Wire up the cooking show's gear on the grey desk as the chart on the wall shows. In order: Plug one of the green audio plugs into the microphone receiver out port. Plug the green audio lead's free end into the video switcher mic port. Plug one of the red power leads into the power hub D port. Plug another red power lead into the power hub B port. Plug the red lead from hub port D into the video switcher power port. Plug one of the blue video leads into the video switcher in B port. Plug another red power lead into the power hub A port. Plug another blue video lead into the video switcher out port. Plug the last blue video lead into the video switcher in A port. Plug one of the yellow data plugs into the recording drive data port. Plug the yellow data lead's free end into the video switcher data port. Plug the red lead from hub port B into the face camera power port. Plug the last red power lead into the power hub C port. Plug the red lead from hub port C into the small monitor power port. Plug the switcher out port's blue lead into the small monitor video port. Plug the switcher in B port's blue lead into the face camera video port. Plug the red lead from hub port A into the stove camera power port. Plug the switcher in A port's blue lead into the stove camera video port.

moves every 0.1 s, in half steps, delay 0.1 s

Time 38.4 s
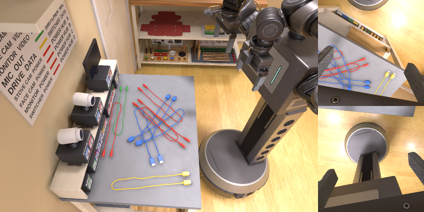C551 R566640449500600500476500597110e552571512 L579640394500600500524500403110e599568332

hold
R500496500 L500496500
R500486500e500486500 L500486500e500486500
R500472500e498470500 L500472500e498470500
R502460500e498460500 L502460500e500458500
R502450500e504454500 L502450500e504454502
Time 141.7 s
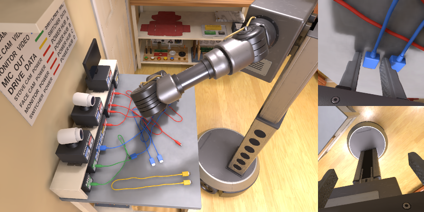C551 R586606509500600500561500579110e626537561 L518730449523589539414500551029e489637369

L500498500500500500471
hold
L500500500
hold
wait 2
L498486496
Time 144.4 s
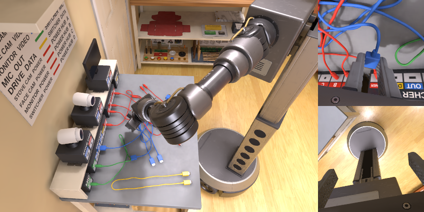C551 R586606509500600500561500579110e626537561 L459717395458588523453501412020e507616332

L422518448498452502500e474512528
L429522459498462502500
L435520469500472502500
L456520481500484500500
L471516490
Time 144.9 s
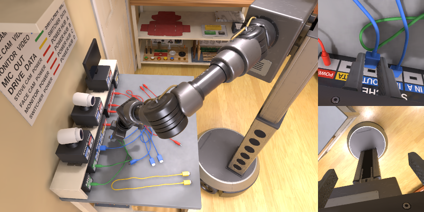C551 R586606509500600500561500579110e626537561 L440723382452588505490500400020e501620339

L486510497
hold
hold
hold
hold
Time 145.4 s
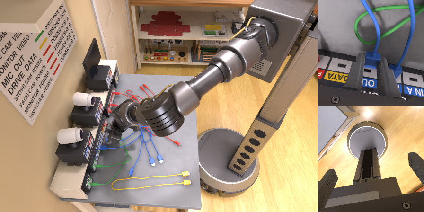C551 R586606509500600500561500579110e626537561 L436725381452588504493500400020e500622342

hold
hold
hold
L494498500
L488498501500498502500
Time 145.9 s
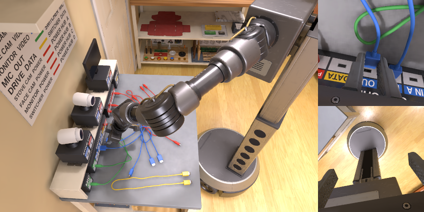C551 R586606509500600500561500579110e626537561 L436725381452588504493500400020e500622342

L486500503
L486500503
L486500501
L486500501
L482498501
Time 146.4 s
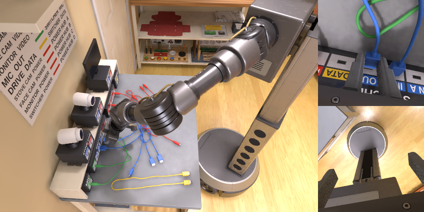C551 R586606509500600500561500579110e626537561 L432725381452588503493500400020e499623343

L478498502
L474498502
L472498502
L474498500
L480498500
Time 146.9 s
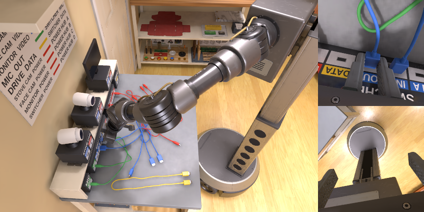C551 R587606509499600500561500579110e626537561 L430725381453588503493500400020e497624345

L488498499
L496498498
L500498500
L502498500
hold
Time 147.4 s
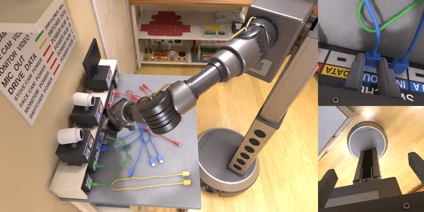C551 R586606509500600500561500579110e626537561 L430725381452588503493500400020e498623344

hold
hold
hold
L502498500500500500510
L502498500500500500509
hold
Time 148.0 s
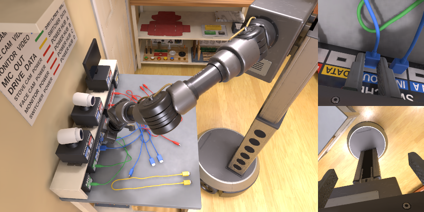C551 R586606509500600500561500579110e626537561 L430725381452588503493500400022e498623344

hold
L506492500
L516480499
L532468494500506496500
L547460490499514486500
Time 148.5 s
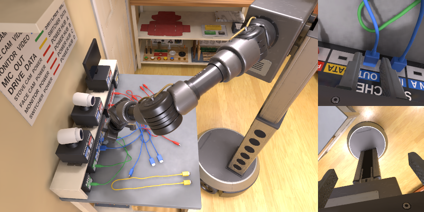C551 R586606509500600500561500579110e626537561 L432723381452587503493500400029e499622342

L557460486496524474500
L563468481491534463500
L565478479489540457500
L563484479487542457500
L561490479481542457500
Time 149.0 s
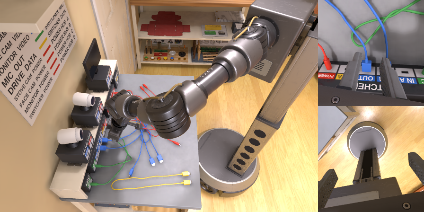C551 R587606509500600500561500579110e626537561 L446714377472596507472499404029e503615336

L561492479477544458500
L561496481475544460500
L561500481471542462500e462508553
L561504479469542464500e456502561
L560506477465542466500e459498565
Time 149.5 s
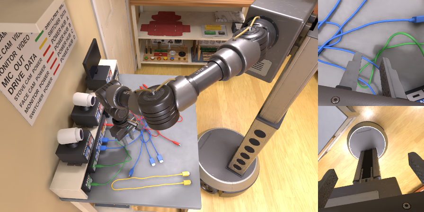C551 R586606509500600500561500579110e626537561 L464712371513598488434499425029e496617345

L560512475464542471500e459494571
L562516473462542475500e458498579
L558520474464538481500e464508577
L548526476469532484500e473522570
L535528481477522490500
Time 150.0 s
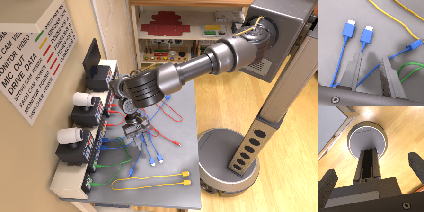C551 R586606509500600500561500579110e626537561 L479716365525585454412500453029e486616363

L521526486488512495500
L511520491494506496500
hold
hold
hold
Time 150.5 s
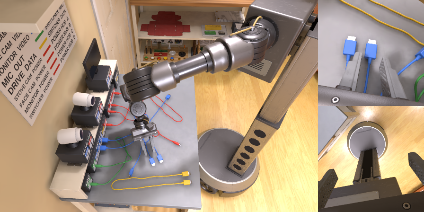C551 R586606509500600500561500579110e626537561 L486722361522575438406500467029e484622372

hold
hold
L503514490500494502500
L506526479500490502500
L506526477
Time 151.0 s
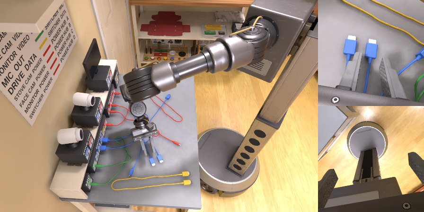C551 R586606509500600500561500579110e626537561 L486723361523576439406500465029e484622371

L505520484
L505514488
L505512490
L505510492
L504506494
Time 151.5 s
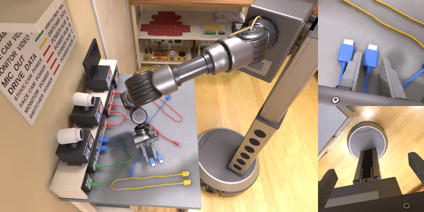C551 R586606509500600500561500579110e626537561 L487729356524576439407499462029e485626370

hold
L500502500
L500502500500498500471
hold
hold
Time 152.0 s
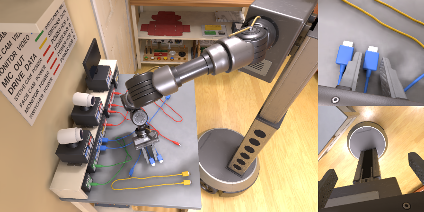C551 R586606509500600500561500579110e626537561 L488730355525576439408500462029e485626370

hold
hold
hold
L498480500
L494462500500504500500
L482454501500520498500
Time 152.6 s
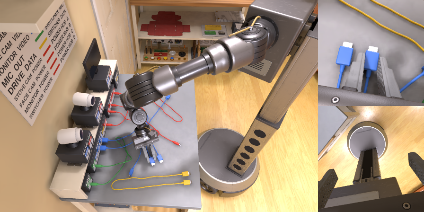C551 R586606509500600500561500579110e626537561 L487727355524576439407499462020e485625369

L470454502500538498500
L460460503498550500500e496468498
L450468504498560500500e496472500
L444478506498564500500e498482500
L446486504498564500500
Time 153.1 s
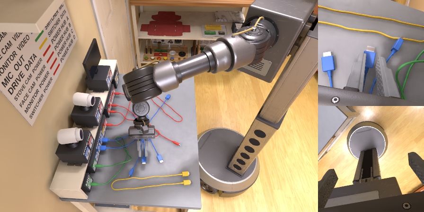C551 R586606509500600500561500579110e626537561 L477716356498575434400500504010e485617367

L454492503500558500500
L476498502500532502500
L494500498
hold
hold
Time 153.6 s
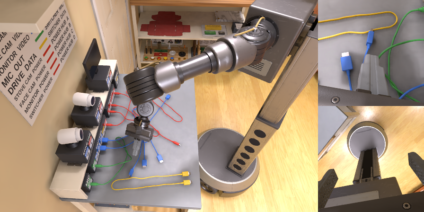C551 R586606509500600500561500579110e626537561 L469715356476575438407500536000e486615364

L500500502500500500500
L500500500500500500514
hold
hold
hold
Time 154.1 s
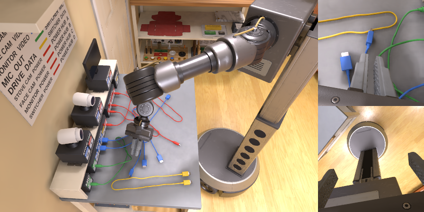C551 R586606509500600500561500579110e626537561 L469715356476575438407500536014e486615364

L504500502500498500515
L513498507500492500500
L523500512500482500500
L531504514500470500500
L533512514500462500500
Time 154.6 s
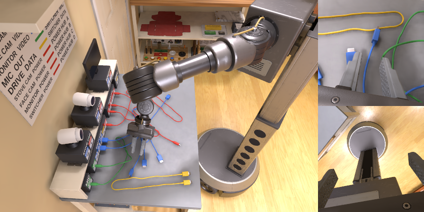C551 R586606509500600500561500579110e626537561 L473715358482575436404500526029e485616366

L531520512500462498500
L525526506502468498500
L514526501502478500500
L506522498500490500500
L502512500500496500500
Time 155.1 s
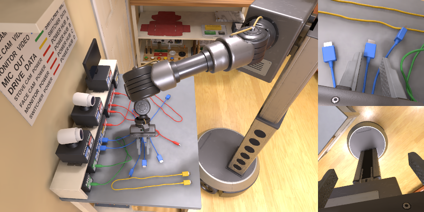C551 R586606509500600500561500579110e626537561 L479721360501575434400500499029e484621371

hold
hold
L500498500
hold
hold
L499510492
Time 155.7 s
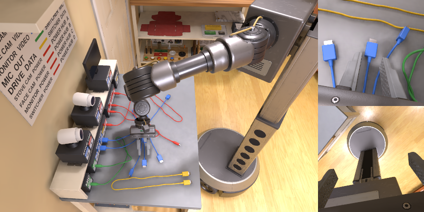C551 R586606509500600500561500579110e626537561 L479722360501575434400500498029e484622372

L500522480e502506498
L500524476
L500520480
L501516484
L501514488
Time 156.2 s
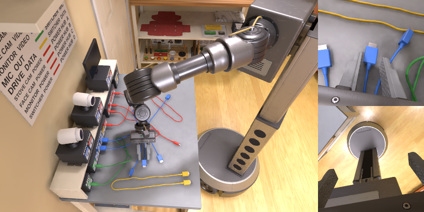C551 R586606509500600500561500579110e626537561 L479726356502575434400500498029e484624371

L501510492
L502508494
hold
L500502498
L500500500500500500471
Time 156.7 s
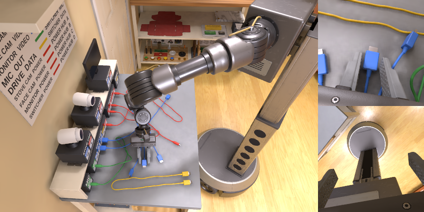C551 R586606509500600500561500579110e626537561 L479730353502575434400500498029e485625370

L500500500
hold
hold
hold
hold
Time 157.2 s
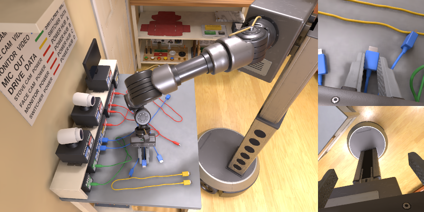C551 R586606509500600500561500579110e626537561 L479730353502575434400500498020e485625370

hold
hold
hold
L498484500
L496466500500502500500
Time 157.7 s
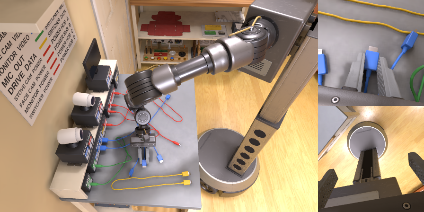C551 R586606509500600500561500579110e626537561 L479730353502575434400500498020e485625370

L486456501500516500500
L476452504498532500500
L464456505494546500500
L454466505492556503500
L450478508494560502500e503484492
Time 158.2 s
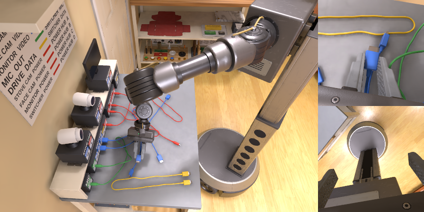C551 R587606509500600500561500579110e626537561 L472718354483574435403500525020e485618366

L448488508494560502500e508488477
L448494508494562504500e522500446
L452500508496560504500e540508419
L458502503498554504500
L464504503498546504500
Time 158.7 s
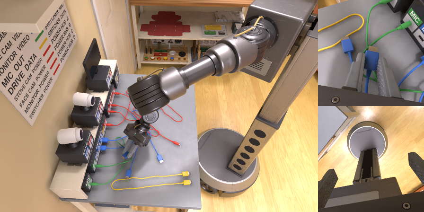C551 R586606509500600500561500579110e626537561 L459716357449570450431501573020e490617355

L468506506500542504500
L468506506500540504500
L468506506500540504500e561498427
L466506505500542506500
L458510503500548506500
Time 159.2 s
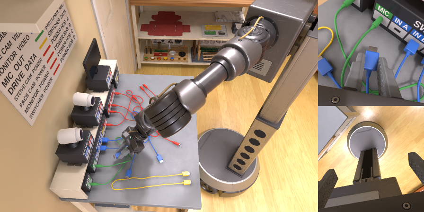C551 R586606509500600500561500579110e626537561 L450718358432568472463501593020e503615337

L448514506501554508500e519514487
L446518506503552508500e508518495
L450522504502544506500e498520506
L460520507500526504500
L472518504
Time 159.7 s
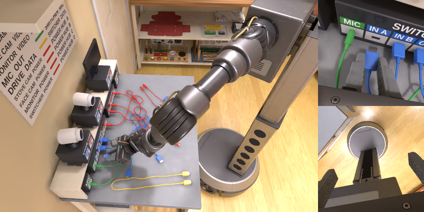C551 R586606509500600500561500579110e626537561 L438722359423564502502500600020e507619333

L482510503500502500500
hold
hold
hold
L498500500500502494500
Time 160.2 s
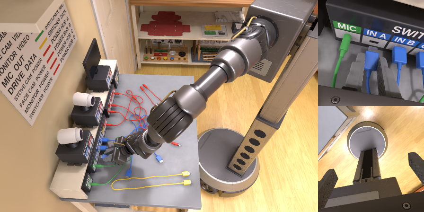C551 R586606509500600500561500579110e626537561 L434725359423564504506500600020e505621336

L496500500499502486500
L494498500499502486500e509490489
L496498500499502488500
L498500500499502490500
L494498500
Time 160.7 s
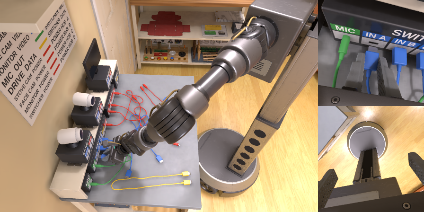C551 R586606509500600500561500579110e626537561 L433725359430571506508500600020e506619334

L490498501500500498500
L488500501
L490500501
L492500501
hold
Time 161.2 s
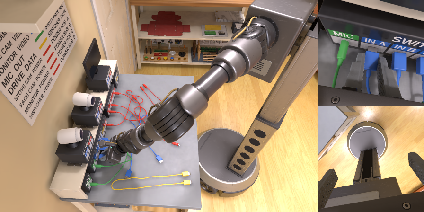C551 R586606509500600500561500579110e626537561 L431725359432573506508500600020e505619335

L494498500
hold
hold
L492498501
L486498501
L480498503
